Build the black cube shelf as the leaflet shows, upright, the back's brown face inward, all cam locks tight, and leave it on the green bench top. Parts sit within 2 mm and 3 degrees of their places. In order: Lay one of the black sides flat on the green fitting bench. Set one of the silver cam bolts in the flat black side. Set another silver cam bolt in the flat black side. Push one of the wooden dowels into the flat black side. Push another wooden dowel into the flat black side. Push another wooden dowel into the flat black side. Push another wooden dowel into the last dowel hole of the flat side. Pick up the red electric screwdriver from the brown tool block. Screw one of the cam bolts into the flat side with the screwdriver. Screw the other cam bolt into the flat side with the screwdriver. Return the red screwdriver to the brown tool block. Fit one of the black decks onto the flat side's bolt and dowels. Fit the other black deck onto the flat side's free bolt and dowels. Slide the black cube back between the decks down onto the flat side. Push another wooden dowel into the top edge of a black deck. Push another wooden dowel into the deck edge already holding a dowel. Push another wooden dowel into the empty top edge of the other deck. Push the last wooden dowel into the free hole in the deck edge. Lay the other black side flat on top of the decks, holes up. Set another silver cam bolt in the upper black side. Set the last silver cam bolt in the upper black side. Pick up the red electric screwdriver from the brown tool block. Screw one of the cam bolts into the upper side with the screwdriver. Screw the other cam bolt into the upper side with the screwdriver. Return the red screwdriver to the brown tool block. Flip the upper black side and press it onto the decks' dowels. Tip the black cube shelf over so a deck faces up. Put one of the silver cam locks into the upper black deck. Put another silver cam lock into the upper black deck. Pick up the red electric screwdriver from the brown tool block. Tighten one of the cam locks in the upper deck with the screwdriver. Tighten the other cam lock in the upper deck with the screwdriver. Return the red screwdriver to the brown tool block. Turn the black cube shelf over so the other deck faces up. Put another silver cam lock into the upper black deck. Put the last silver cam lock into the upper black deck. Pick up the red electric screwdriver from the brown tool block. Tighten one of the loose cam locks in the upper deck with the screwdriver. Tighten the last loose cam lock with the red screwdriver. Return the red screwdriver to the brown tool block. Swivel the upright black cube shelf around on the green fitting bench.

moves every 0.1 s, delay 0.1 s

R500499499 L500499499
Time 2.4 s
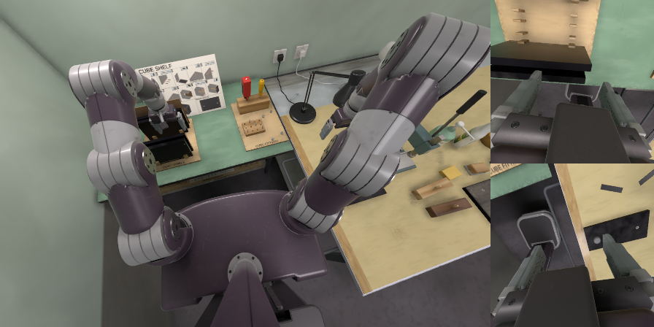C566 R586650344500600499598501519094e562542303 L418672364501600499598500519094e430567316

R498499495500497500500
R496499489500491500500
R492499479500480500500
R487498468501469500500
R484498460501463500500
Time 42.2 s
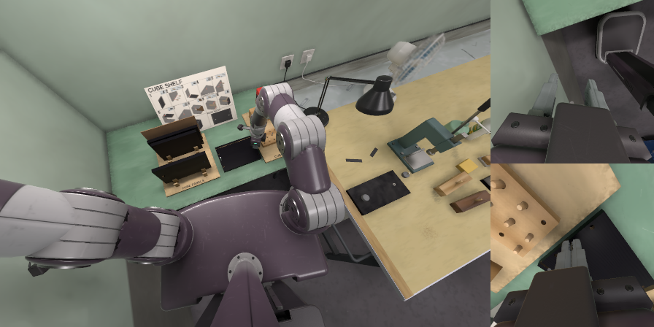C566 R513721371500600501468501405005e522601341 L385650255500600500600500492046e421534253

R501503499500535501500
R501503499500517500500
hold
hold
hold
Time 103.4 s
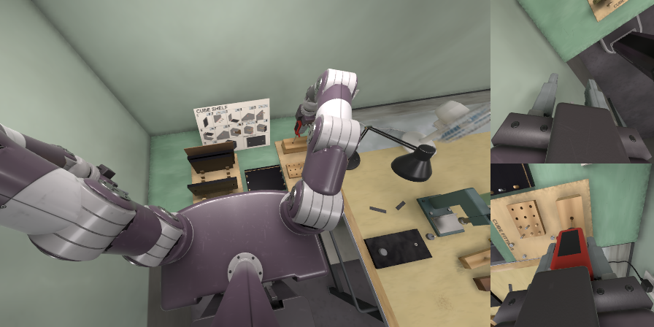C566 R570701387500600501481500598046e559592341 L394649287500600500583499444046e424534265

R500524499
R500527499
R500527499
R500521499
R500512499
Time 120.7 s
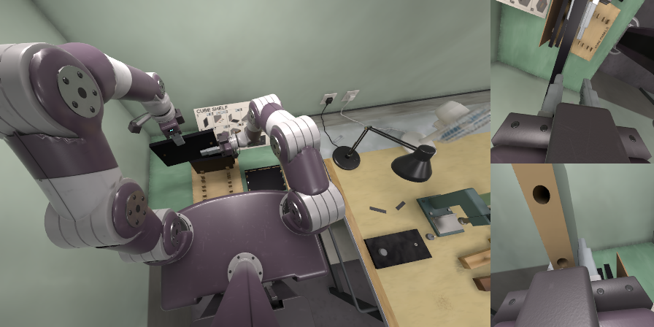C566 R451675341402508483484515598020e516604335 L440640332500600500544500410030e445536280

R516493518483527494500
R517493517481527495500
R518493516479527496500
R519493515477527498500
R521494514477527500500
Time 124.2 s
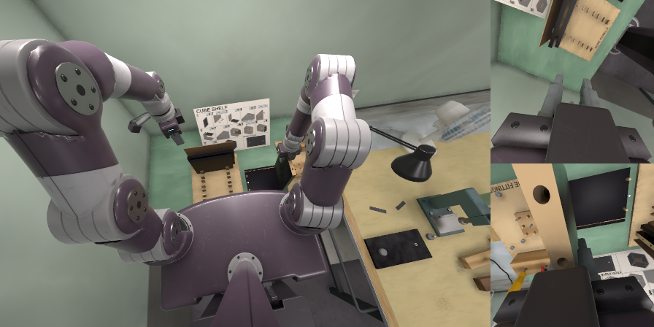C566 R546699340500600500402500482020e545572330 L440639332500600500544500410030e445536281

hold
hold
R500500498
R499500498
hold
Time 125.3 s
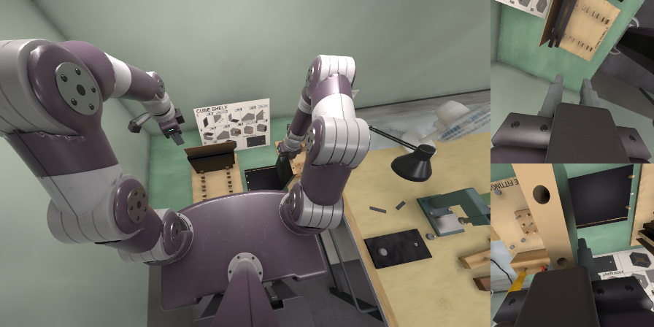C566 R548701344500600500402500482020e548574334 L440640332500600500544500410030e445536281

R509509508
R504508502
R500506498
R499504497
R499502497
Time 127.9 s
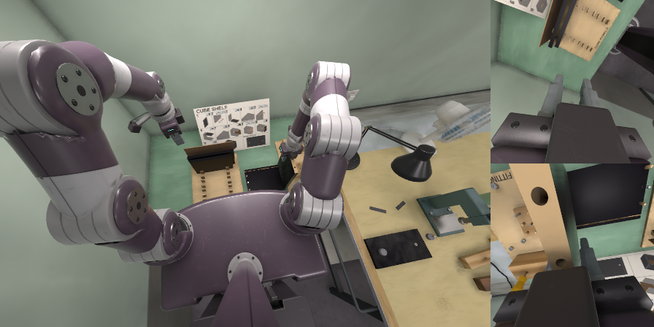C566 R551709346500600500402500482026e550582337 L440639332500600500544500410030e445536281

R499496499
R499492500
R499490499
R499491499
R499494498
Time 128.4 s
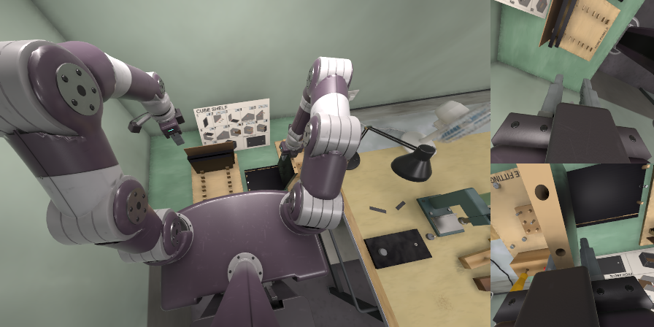C566 R551705347500600500402500482026e549579338 L440640332500600500544500410030e445536281

R500498498
hold
hold
R499499499501500500500
R499499499501500500474
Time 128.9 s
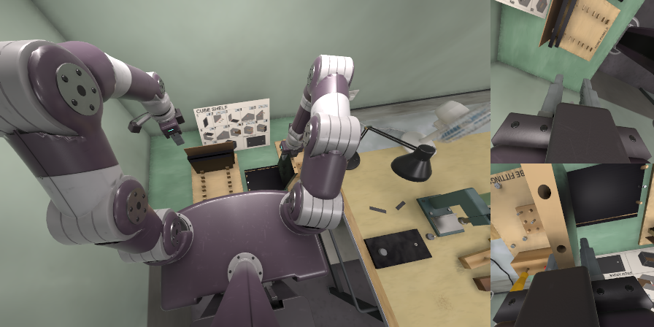C566 R551705347500600500402500482026e549578337 L440640332500600500544500410030e445536281

hold
hold
hold
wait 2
R499501496
R500503492
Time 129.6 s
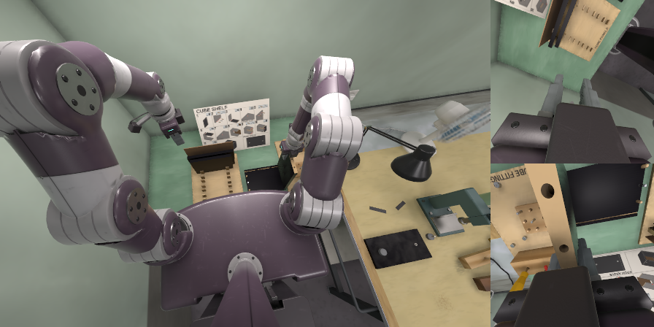C566 R551705347500600501402500482020e549578337 L440640332500600500544500410030e444536281

R500505494
R498507501
hold
R500507494
R501507494
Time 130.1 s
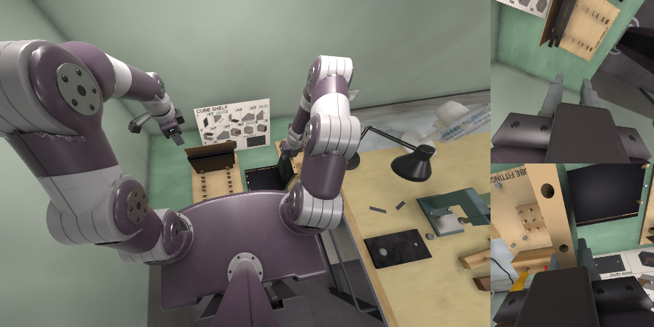C566 R551705347501600500402501482020e550579337 L440640332500600500544500410030e445536281

R499506501
R498507501
R500507494
R500506494
R499506501
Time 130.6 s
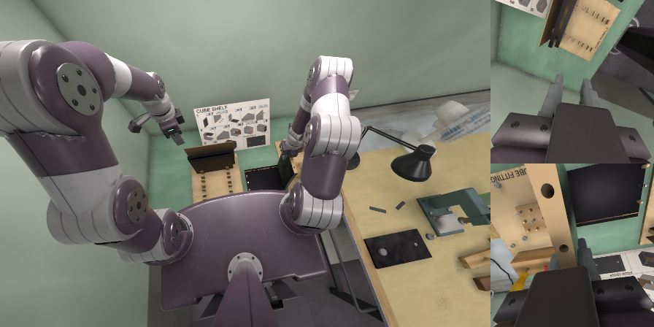C566 R551706347500600501402500482020e550579336 L440640332500600500544500410030e445536281

hold
R500507494
R500506494
R498506501
R498507501
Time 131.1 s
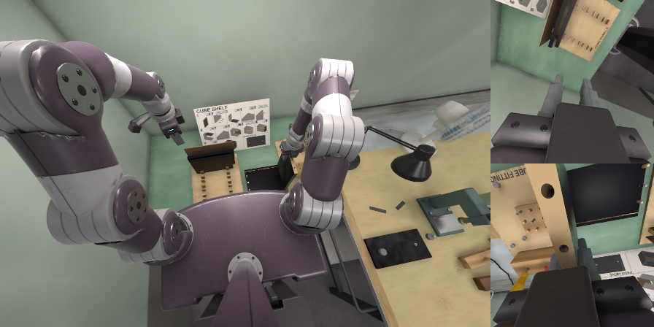C566 R551706347500600501402500482020e550579337 L440640332500600500544500410030e445536281

R500507494
hold
R498506501
R498507501
R500507494
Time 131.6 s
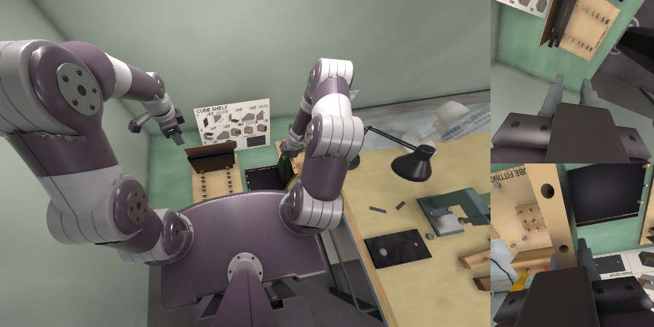C566 R551706347501600500402501482020e550579338 L440640332500600500544500410030e445536281

hold
R498506501
R498507501
R500507494
R500507494
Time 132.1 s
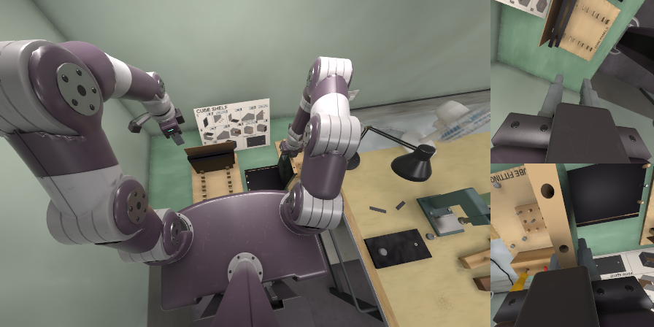C566 R551706347500600500402500482020e550579337 L440640332500600500544500410030e445536281

R498506501
R498507501
R500507494
R500507494
R498507501
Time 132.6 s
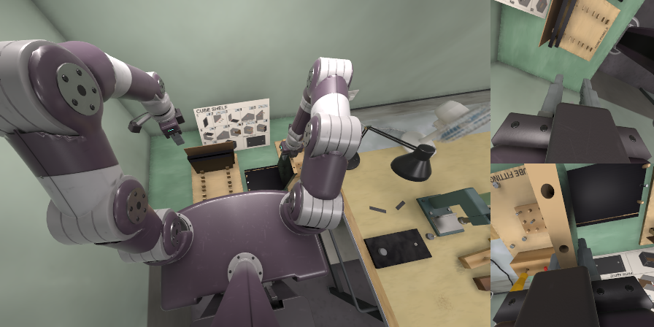C566 R551706347500600501402500482020e550580336 L440640332500600500544500410030e445536281

R498507501
R500507494
hold
R498506501
R498507501
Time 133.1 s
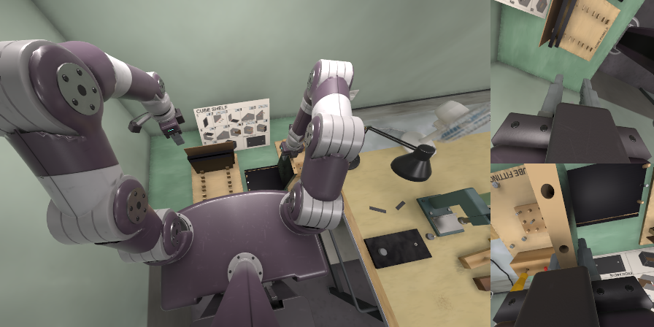C566 R551706347500600501402500482020e550580337 L440640332500600500544500410030e445536281

R500507494
hold
R498507501
R498507503
R499507500
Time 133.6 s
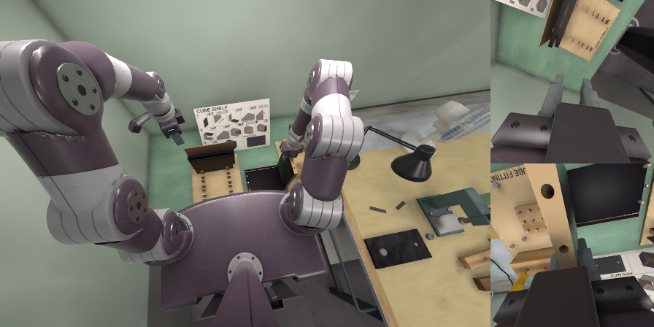C566 R551707347500600500402501482020e550580338 L440640332500600500544500410030e445536281

R499507498
hold
R499507498500500500500
hold
hold
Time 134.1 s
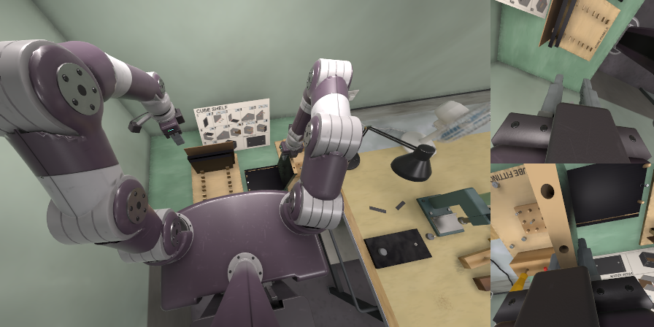C566 R551707347500600501402500482020e550580338 L440640332500600500544500410030e445536281

R499507496
R500507492
R500507494
R498507501
R498507501
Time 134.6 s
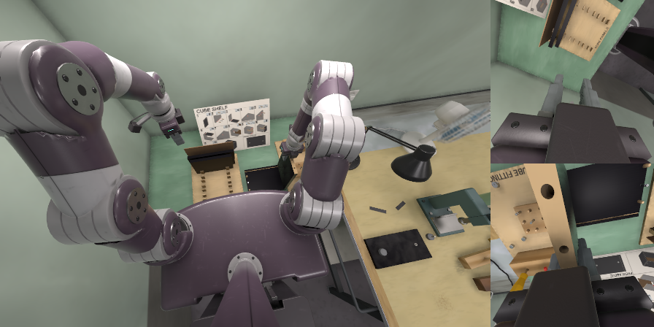C566 R551707347500600501402500482020e550580337 L440640332500600500544500410030e445536281

R500507494
hold
R498507500
R498508500
R500508494
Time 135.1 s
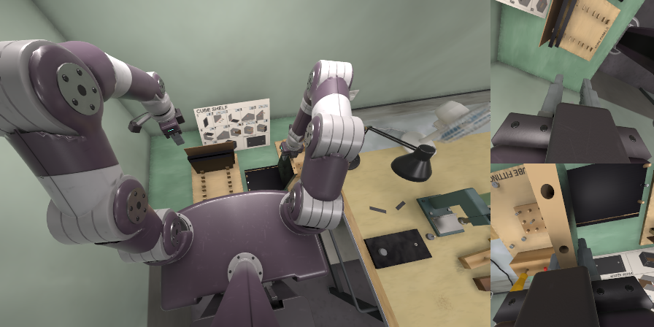C566 R551707347500600501402500482020e550580338 L440640332500600500544500410030e445536281

R500507494
R498507501
R498508500
R500507494
hold
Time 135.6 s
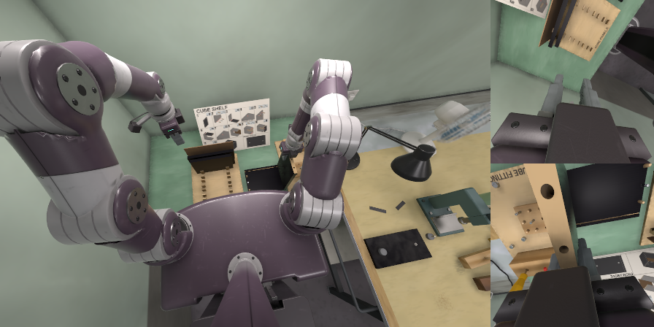C566 R551707348500600501402500482020e550581337 L440640332500600500544500410030e445536282

R498507500
R498508500
R500507494
hold
R498507500
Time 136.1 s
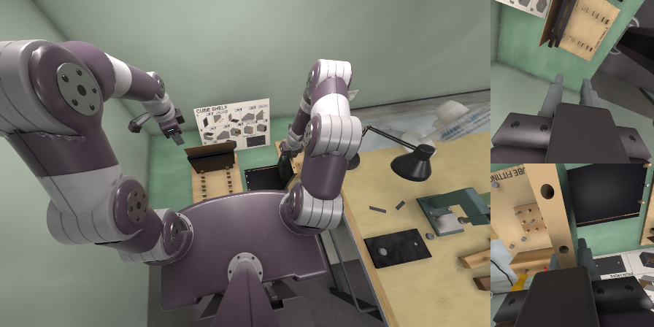C566 R551707347500600501402500482020e550581336 L440640332500600500544500410030e445536281

R498508500
R500508494
hold
R498507500
hold
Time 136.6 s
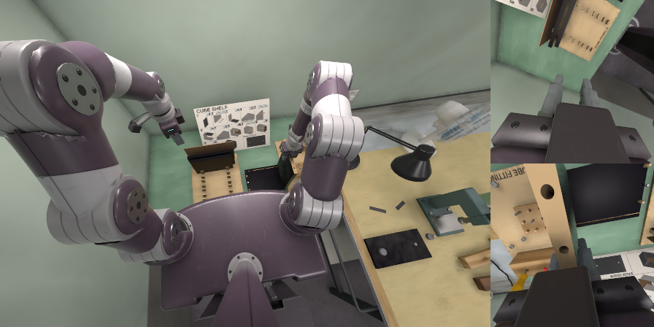C566 R551707347500600501402500482020e550581337 L440640332500600500544500410030e445536281

R500508494
hold
R498507500
R498508500
R500508494
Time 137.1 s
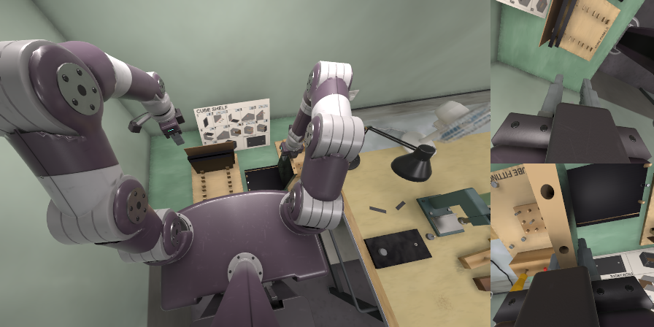C566 R551708347500600501402500482020e550581338 L440640332500600500544500410030e445536281

hold
R498507500
R498508500
R500508494
hold
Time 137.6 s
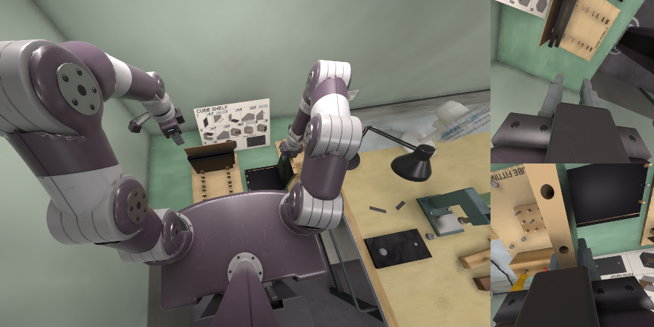C566 R551708348500600501402500482020e550581337 L440639332500600500544500410030e445536282

R498507500
R498508502
R499508500
R499507498
R499507497
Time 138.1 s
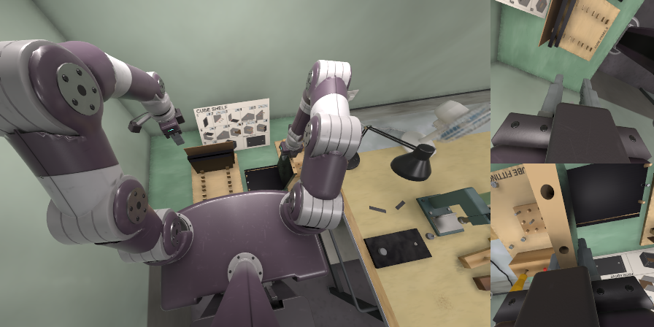C566 R551708348500600501402500482020e550581338 L440639332500600500544500410030e444536282

hold
hold
hold
R499508495
R500508491
R500508493
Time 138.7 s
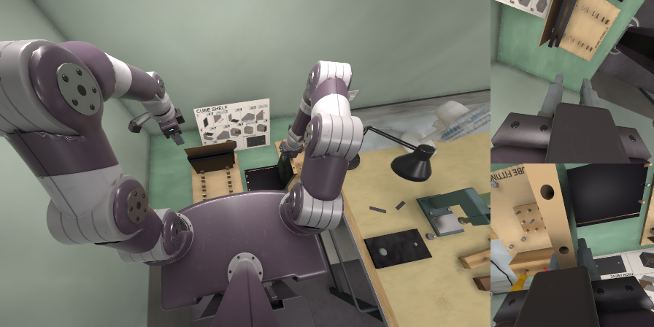C566 R551708347500600501402500482020e550581336 L440640332500600500544500410030e445536281

R498509501
R498509500
R500508494
hold
R498508500
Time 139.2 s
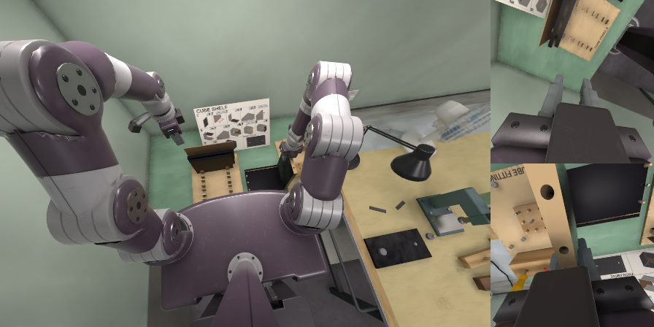C566 R551708347500600501402500482020e550581336 L440640332500600500544500410030e445536281

R498509500
R500509493
R500508493
R498508500
hold
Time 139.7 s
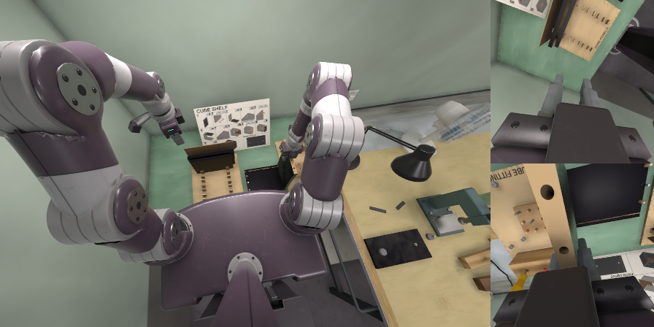C566 R551708347500600501402500482020e550581337 L440640332500600500544500410030e445536281

R500508494
hold
R498508500
R498509500
R500509494
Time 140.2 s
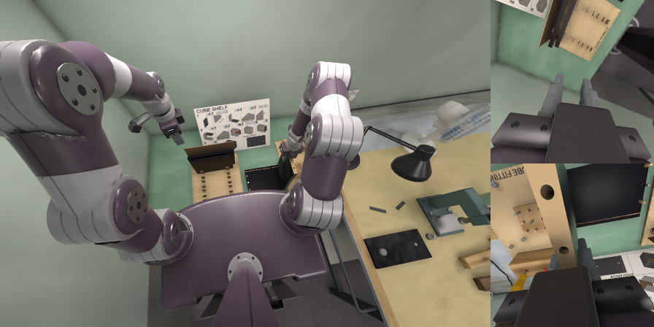C566 R551708348500600501402500482020e550582338 L440640332500600500544500410030e445536282

hold
R498508500
hold
R500509494
hold
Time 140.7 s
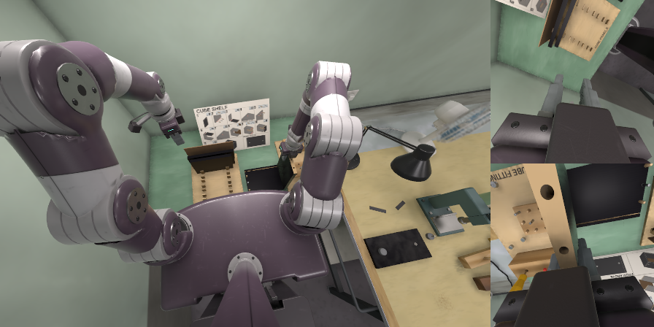C566 R551708348500600501402500482020e550582338 L440639332500600500544500410030e444536282

R498508500
R498509500
R500509493
R500508493
R498508500
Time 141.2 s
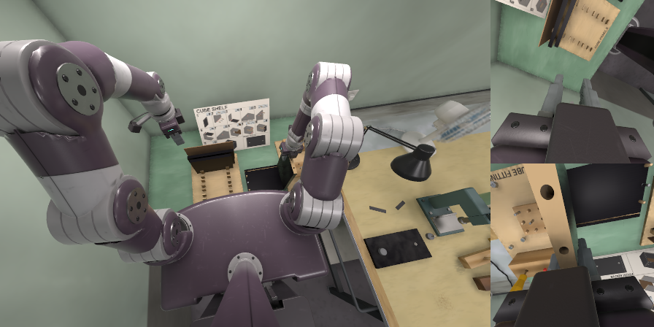C566 R551708347500600501402500482020e550582336 L440640332500600500544500410030e445536281

hold
R500509493
R500508494
R498508500
R498509502
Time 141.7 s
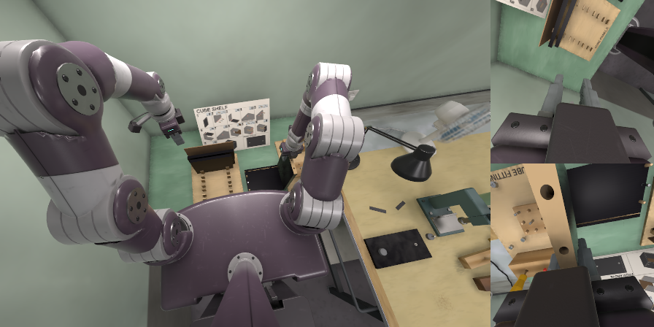C566 R551708347500600501402500482020e550582337 L440640332500600500544500410030e445536281

R499509500
R499508498
R499508497
hold
hold
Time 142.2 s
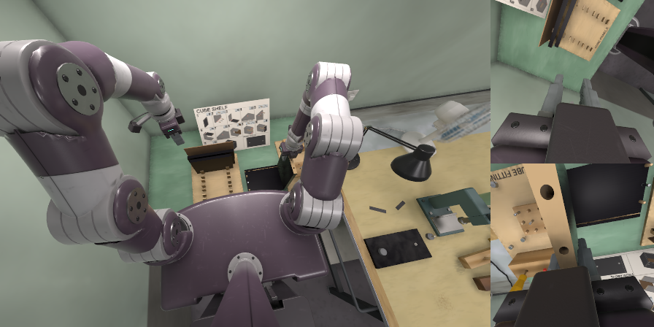C566 R551708347500600501402500482020e550582337 L440640332500600500544500410030e445536281

hold
R499508495
R500509492
R500509494
R498509500
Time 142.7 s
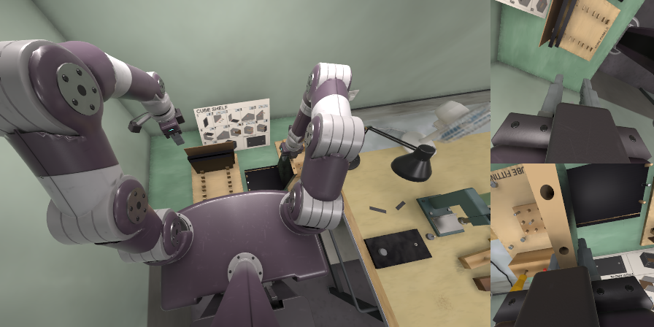C566 R551709347500600501402500482020e550582336 L440640332500600500544500410030e445536281

hold
R500509494
hold
R498509500
R498510500
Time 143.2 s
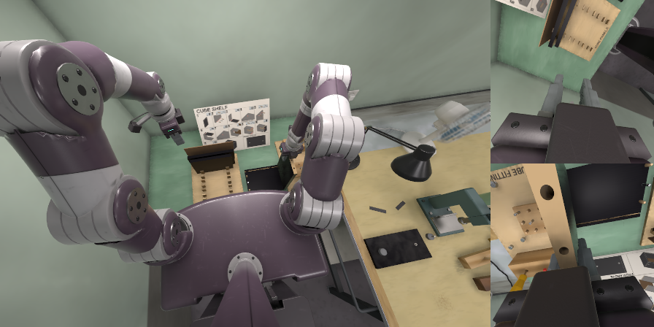C566 R551709347500600501402500482020e550582337 L440640332500600500544500410030e445536281

R500509493
R500509494
R498509500
R498510500
R500509493
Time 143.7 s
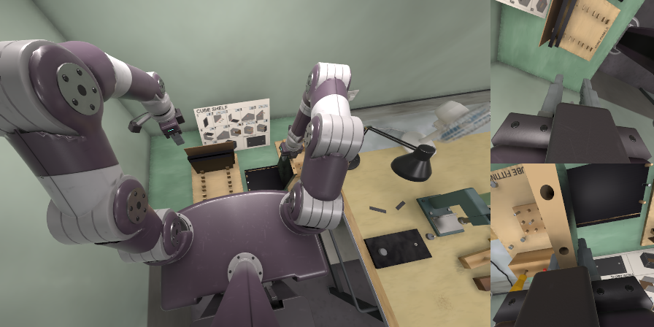C566 R551709348500600501402500482020e550582338 L440639332500600500544500410030e445536282

R500509494
R498509500
R498510502
R499510499
R499509498
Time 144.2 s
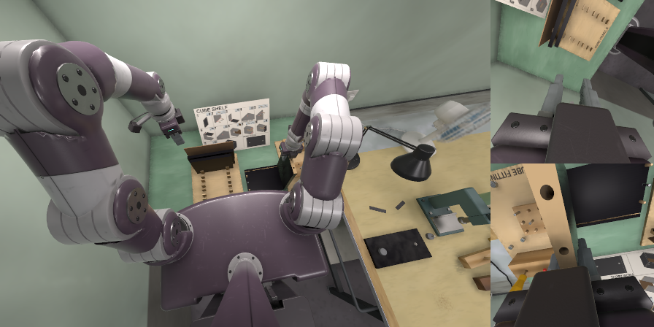C566 R551709349500600501402500482020e550582339 L440639333500600500544500410030e444536283

R499509498
hold
hold
hold
R499507498 L504506502500501500492
